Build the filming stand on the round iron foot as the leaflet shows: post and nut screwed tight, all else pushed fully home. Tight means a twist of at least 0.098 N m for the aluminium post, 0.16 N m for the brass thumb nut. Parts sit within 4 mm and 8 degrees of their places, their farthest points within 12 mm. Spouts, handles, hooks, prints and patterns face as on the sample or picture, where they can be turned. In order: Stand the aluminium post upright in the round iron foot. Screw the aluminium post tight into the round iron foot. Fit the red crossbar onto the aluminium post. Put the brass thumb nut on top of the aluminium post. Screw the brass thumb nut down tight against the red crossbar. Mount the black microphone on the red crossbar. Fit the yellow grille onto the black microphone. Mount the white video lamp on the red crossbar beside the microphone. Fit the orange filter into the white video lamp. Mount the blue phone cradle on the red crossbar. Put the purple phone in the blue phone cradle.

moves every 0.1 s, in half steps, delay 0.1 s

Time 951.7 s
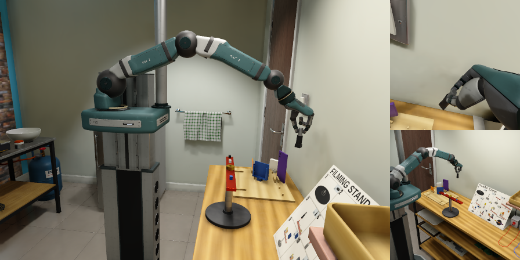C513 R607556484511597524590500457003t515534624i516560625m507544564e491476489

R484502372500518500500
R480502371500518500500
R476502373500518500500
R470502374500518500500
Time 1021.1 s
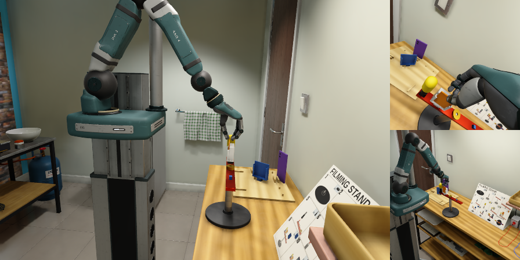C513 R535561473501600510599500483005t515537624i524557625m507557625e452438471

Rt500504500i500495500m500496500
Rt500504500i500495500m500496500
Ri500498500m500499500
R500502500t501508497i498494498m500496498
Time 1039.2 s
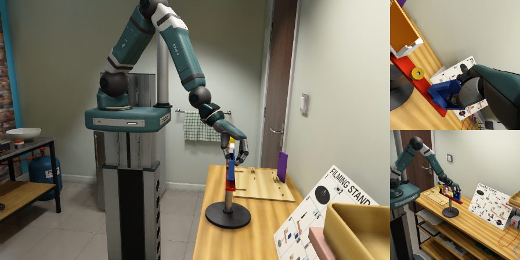C513 R532572433499595467599497487006t516537624i525557626m505558625e463448474

R500458500i499506499m501505500
R500444500i499501500
R500438500
R500442500
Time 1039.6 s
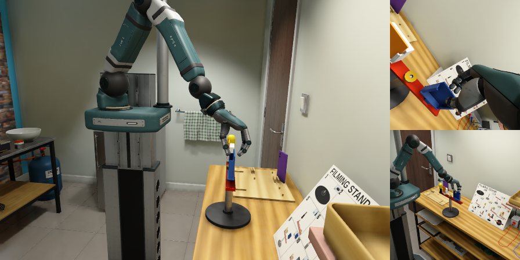C513 R532562433499595467599497487020t516530624i524565625m506565625e458443477

R500464500i500499500
hold
hold
R500500500
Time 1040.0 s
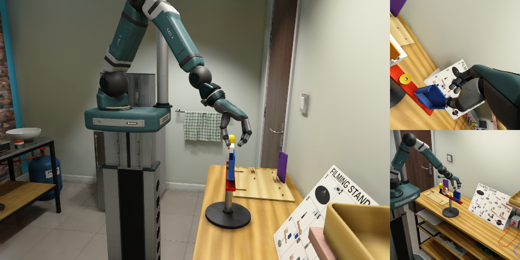C513 R532556433499595467599497487020t516530624i524564625m506564625e453440480

B499500500
B492500499
R500500500 B478500498
B463500497
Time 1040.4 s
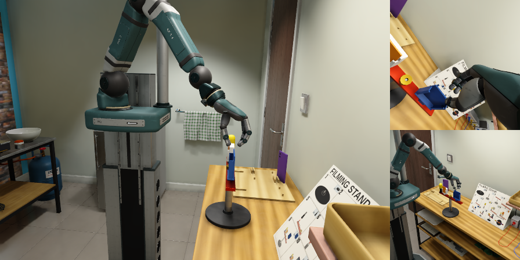C513 R532556434499595468599497487020t516530624i524564625m506564625e453440481

R500498507500502500500 B451500496
B444500496
R500498500500500500500 B442500495
B446500495
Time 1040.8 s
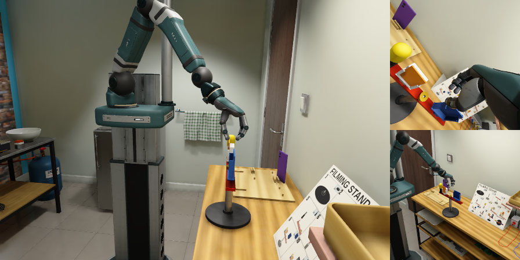C513 R534556455498595468599497485020t516530624i524564625m506564625e455440499

R500500500 B454500496
B467500497
B483500498
hold
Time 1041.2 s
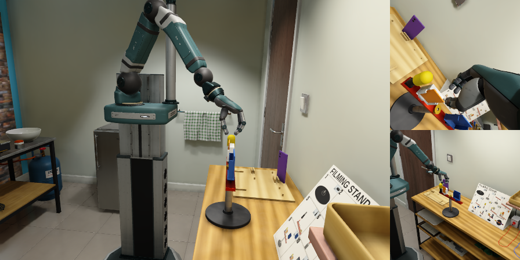C513 R535556472498595468599497484020t516530624i524564625m506564625e457440519

hold
hold
hold
hold
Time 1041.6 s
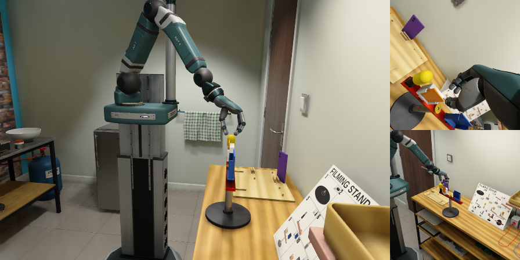C513 R535556471498595468599497484020t516530624i524564625m506564625e457440520

hold
R504502501t499498500i500502500m500501500
R530508513503496500500t499494500i500506500m500506500
R559516525503492500500
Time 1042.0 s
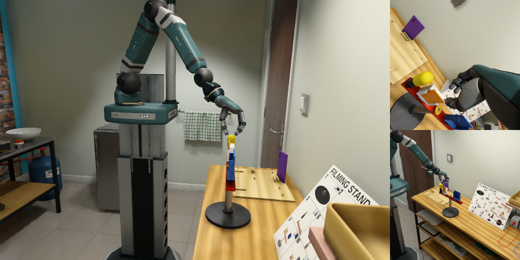C513 R536556472498595468599497485022t515528624i524565625m506565625e457440520

R586524536504490501500t500496500
R599528545504488501500
R601528555506488499500
R598528563506488499500
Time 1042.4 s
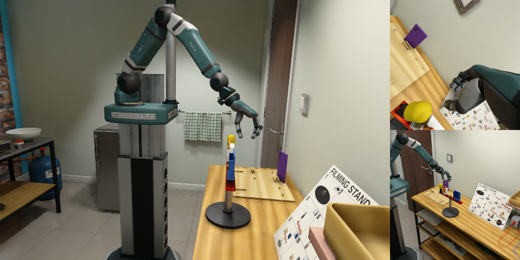C513 R555561480500596471600498492031t515524624i524570625m506570625e468446519

R595528567506488499500
R595528570504488498500
R591526575504488498500
R589526578504488501500
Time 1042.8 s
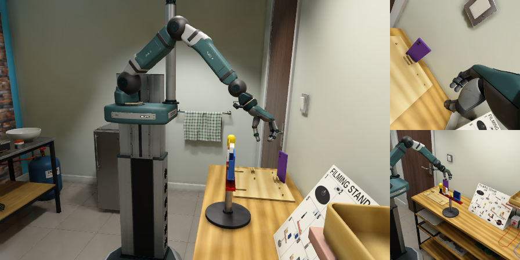C513 R578568495502597475600498502032t515524624i524570625m506570625e484459523

R585526583504488501500
R583526586504488501500
R579526588503488500500
R575526590504488498500
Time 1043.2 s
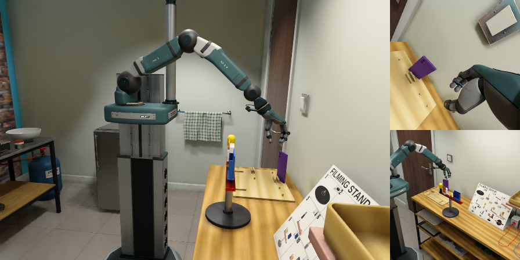C513 R593573510502598478599500510032t515524624i524570625m506570625e492468527

R570528593504490501500
R562536590504490501500
R547548571503492500500
R530554546
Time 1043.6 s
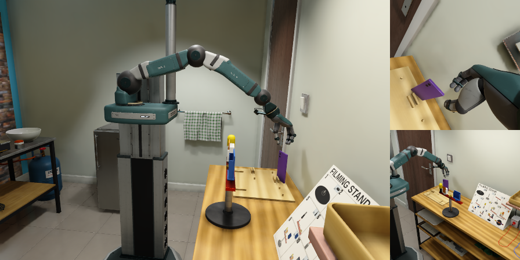C513 R608581529503598481598501518032t515524624i524570625m506570625e501483535

R513536523501498498500
hold
R499500502
hold
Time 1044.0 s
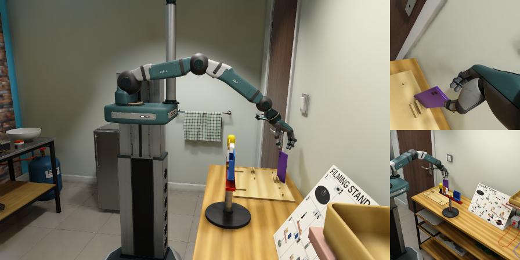C513 R610587533503598482598500519032t515524624i524570625m506570625e504492537

R500504500t500505500i500495500m500496500
R502528501
R502554501t500505500i500495500m500496500
R500568500t500504500i500496500m500496500
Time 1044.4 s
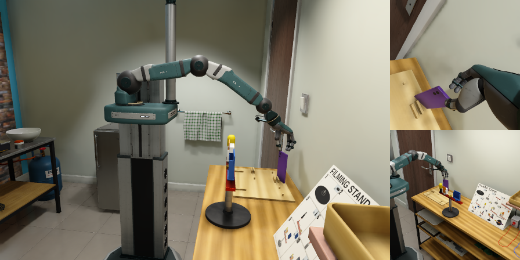C513 R611591533503598482598500519024t515528624i524566625m506567625e504494538

R500564500t500502500i500498500m500499500
R499548502t501507498i499496499m500497499
R499532502t500502500i500498500m500499500
R500514500t500506498i499496499m500497499
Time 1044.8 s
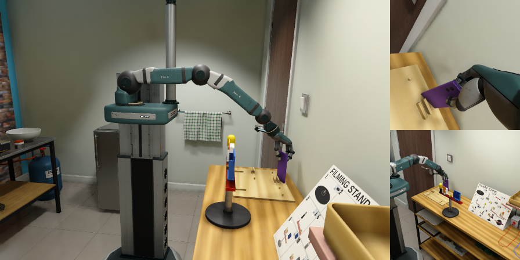C513 R611603534503598482598500519015t516533623i524562625m506564625e506504537

Rt500499500i500501500m500500501
Rt500497501m500500501
hold
hold
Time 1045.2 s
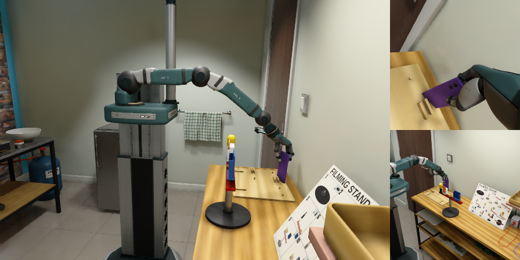C513 R611604533503598482598500519016t515532624i524562625m506563625e506505537

hold
Rt500505500i500496500m500495500
hold
Rt500505500i500496500m500494500
Rt500505500i500496500m500494500
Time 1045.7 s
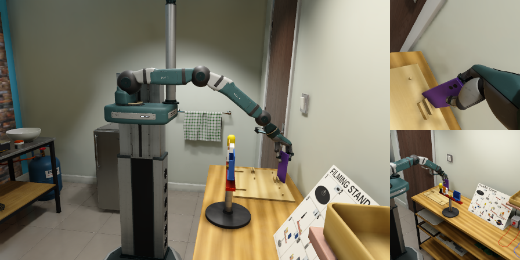C513 R611604533503598482598500519009t515535624i524559625m506559626e506505537

Ri500496500m500494499
Rt500499500i500496500m500499499
Rt500505498i500499499m500498498
Rt501512496i499497499m500495498
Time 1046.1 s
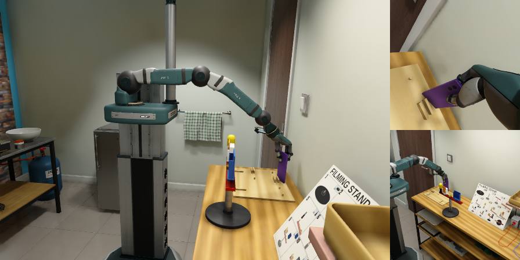C513 R611604533504598482598500519006t515535625i524556626m506556626e506505537

Rt501518494i499495498m499493497
Rm499492497
Ri498493497
Rm500491496
